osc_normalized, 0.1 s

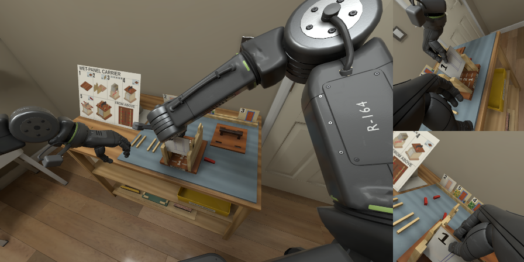R 502 -4 190, 14 13 -98, 92 -38 8, 0, tips 12 31 104, 17 43 106, 3 42 104, -11 41 102, -23 40 92. L 444 170 191, 0 0 -100, -35 94 0, 32, tips 12 -17 104, 18 -62 105, 3 -61 105, -11 -62 102, -23 -64 92. Base. Head -12 44. Camera 134 -16 563, 70 -15 -70, -21 -98 0

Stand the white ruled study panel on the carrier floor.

[-0.001, 0.002, -0.071, 0.000, 0.000, 0.000, 1.00, 0.000, 0.000, 0.000, 0.000, 0.000, 0.000, 0.000, 0.000, 0.000, 0.000, 0.000, 0.000, 0.000, 0.000, 0.000, 0.000, 0.000, 0.000, 0.000, 0.000, 0.000, 0.18, 0.000, 0.000, 0.000, 0.000, 0.000, 0.000, 0.000, 0.000, 0.000, 0.000, 0.000, 0.000, 0.000, 0.000, 0.000, 0.000, 0.000, 0.000, 0.000, 0.000]
